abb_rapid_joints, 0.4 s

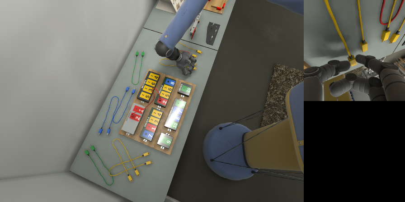R joints 86 47 -132 91 -77 19 -107, 501 -487 897, -62 -6 -78, -42 -81 41, 0, tips 0 -20 166, 15 11 175, -15 -26 118. Torso joints 940. Base. Camera 703 134 2005, 6 -32 -95, -100 -4 -5
MoveAbsJ [85.6,47.4,-131.7,91.1,-76.8,18.9,-106.6], vmax, fine, tool0;
g_MoveTo 0.0;
Set_thumb [0.0,-20.4,165.6];
Set_index [15.2,11.1,175.4];
Set_middle [-15.2,-25.8,118.3];
Set_torso [940.0];
Set_base [0.0,0.0,0.0];

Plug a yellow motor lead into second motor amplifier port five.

MoveAbsJ [86.9,50.6,-133.5,90.6,-76.7,20.1,-107.5], vmax, fine, tool0;
Set_thumb [0.0,-21.1,165.5];
Set_index [15.2,8.5,174.4];
Set_middle [-15.2,-25.0,118.2];
Set_torso [939.1];
Set_base [0.0,0.2,0.1];
